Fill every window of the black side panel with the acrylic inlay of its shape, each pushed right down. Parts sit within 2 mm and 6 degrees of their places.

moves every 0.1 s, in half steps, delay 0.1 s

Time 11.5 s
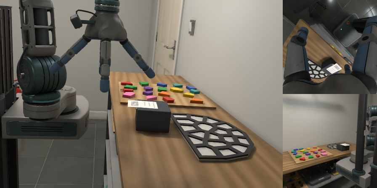C515 R481538426500600500484500599160t500407658i624500639m500593658r376500639e423481466

R514500544t500512500m500488500e485500496
R519500565t500511500m500489500e477500489
R518500578500498500500t500511499m500489499e478500486
R523504591t500511500m500490500e482500486
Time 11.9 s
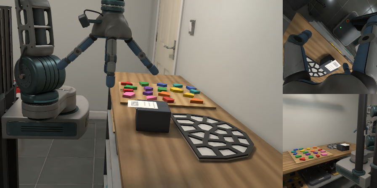C515 R484537437500600500484500599144t500419658i624500638m500582658r376500638e420481465

R523506601502498499500t500511500m500489500e490498483
R520506604502498499500t500512500m500489500e496498481
R517506603t500511500m500489500e503498480
R516508606503496500500t500512500m500489500
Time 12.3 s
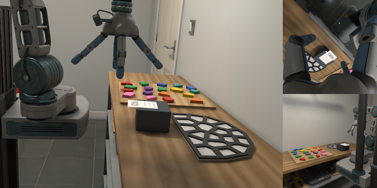C515 R488536458500600499483501599116t500434658i624500638m500569658r376500638e418482462

R512510607t500512500m500489500
R510510608503496500500t500512500m500489500
R510508608t500512500m500488500
R510508608502496499500t500512500m500488500
